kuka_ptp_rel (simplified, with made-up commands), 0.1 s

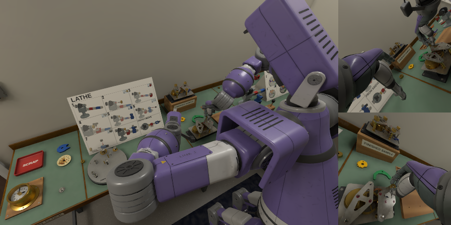R joints 125 11 -117 119 60 -90 138, 427 -2 76, 0 -1 -100, 91 -42 1, 10, tips 15 34 124, 24 59 125, 6 59 125, -10 40 64. L joints 18 96 -24 139 -12 -20 87, 419 216 120, 42 -19 -89, -74 49 -45, 96, tips 15 12 123, 24 -105 124, 6 -106 125, -10 -40 66. Torso joints 445. Base. Camera -74 507 713, 66 -34 -67, -46 -89 0

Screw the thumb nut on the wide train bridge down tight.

R: PTP_REL {A1 -1.68, A2 -1.75, A3 1.84, A4 -3.47, A5 3.96, A6 -4.15, A7 5.47}
R: GRIP(0.0)
R: SET_thumb({thumb_x -0.1, thumb_y 0.9, thumb_z -0.5})
R: SET_index({index_x -0.3, index_y -1.0, index_z -0.7})
R: SET_middle({middle_x 0.1, middle_y -1.0, middle_z -0.6})
R: SET_ring({ring_x 0.0, ring_y 0.0, ring_z -1.3})
L: PTP_REL {A1 0.05, A2 0.00, A3 -0.06, A4 -0.06, A5 -0.06, A6 0.07, A7 0.07}
